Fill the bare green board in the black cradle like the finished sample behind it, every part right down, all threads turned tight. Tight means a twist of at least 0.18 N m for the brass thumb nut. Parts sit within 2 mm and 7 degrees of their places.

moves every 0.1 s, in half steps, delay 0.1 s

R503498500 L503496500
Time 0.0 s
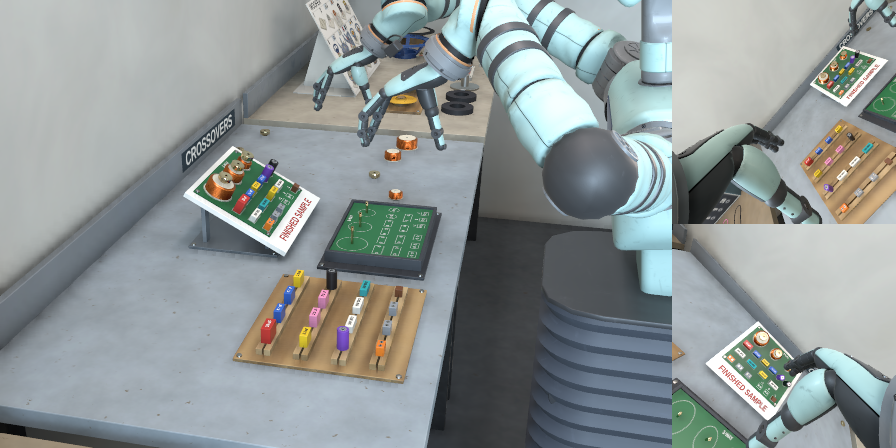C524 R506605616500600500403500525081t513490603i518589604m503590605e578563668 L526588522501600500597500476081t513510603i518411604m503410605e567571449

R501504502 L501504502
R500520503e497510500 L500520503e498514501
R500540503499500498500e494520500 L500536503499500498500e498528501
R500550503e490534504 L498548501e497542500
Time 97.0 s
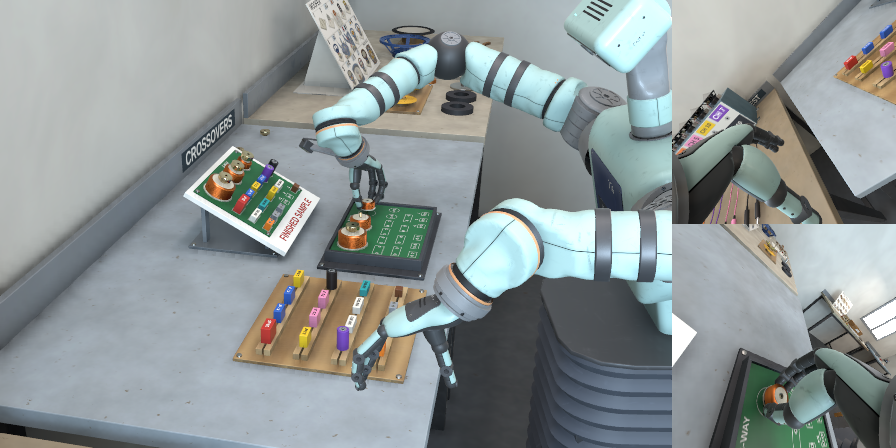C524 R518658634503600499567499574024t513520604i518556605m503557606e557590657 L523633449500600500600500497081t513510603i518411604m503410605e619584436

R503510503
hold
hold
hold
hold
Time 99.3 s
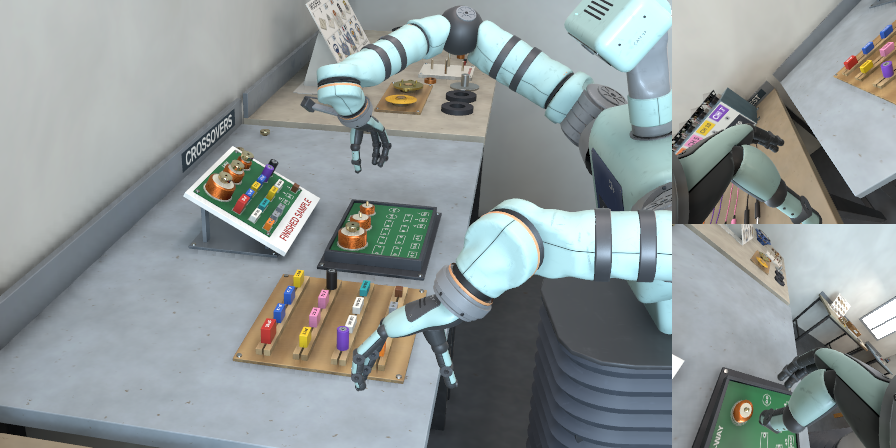C524 R518638634500600500567500574041t513512605i518566606m503566606e562578655 L523633449500600500600500497081t513510603i518411604m503410605e619584436

hold
B500497502
B500490506
B500478512
B500467518
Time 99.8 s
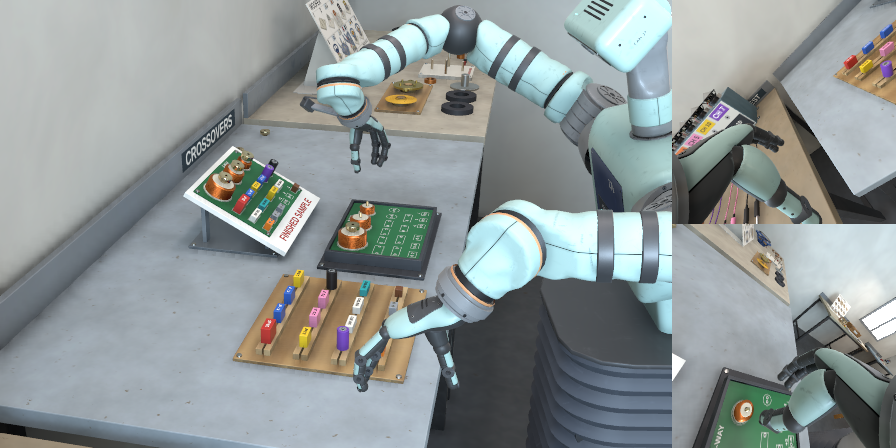C524 R517638634501600501567499575041t513512605i518566606m503566606e561578657 L524633449500600501600500497081t513510603i518411604m503410605e620584437

B500457523
B500448527
B501442531
B501438535
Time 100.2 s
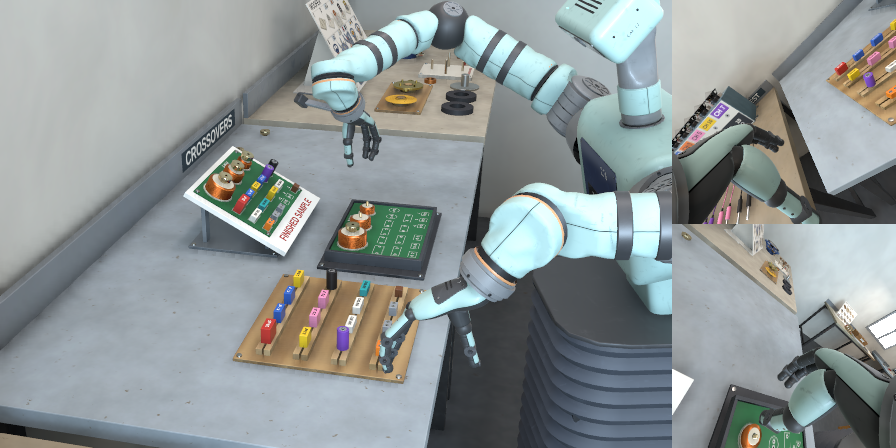C524 R513638644500600500562500579041t513512605i518566606m503566606e555578669 L532633460500600500600500504081t513510603i518411604m503410605e629584454

B501435536
B501435535
B501437534
B501441532
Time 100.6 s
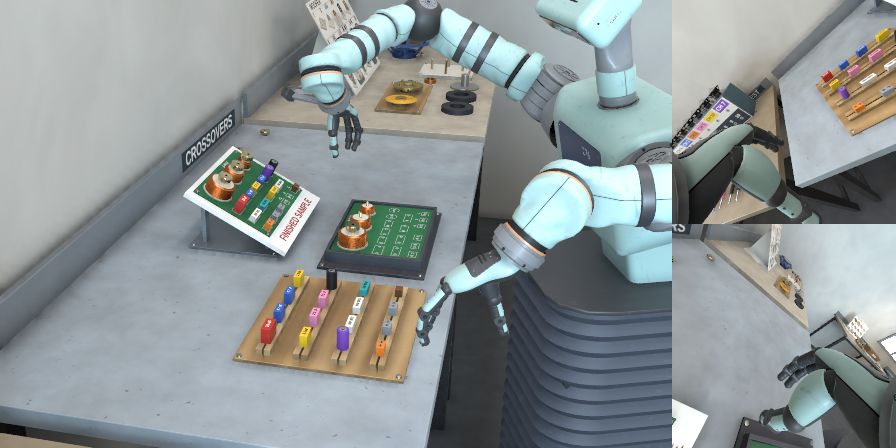C524 R505638658500600500553500585041t513512605i518566606m503566606e544578686 L544633477500600500599500515081t513510603i518411604m503410605e641584481

B500446529
B500454525
B500464520
B500475514
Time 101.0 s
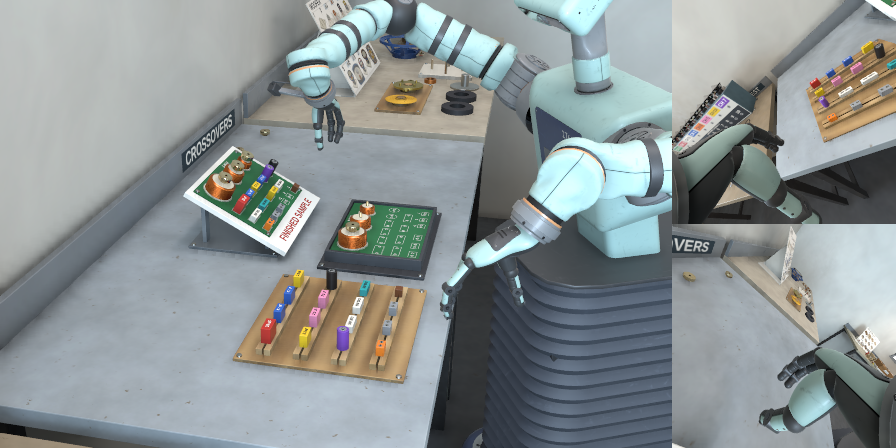C524 R497638669501600500545500589041t513512605i518566606m503566606e533578700 L552633492500600500597500524081t513510603i518411604m503410605e648584504

B500486508
hold
hold
hold
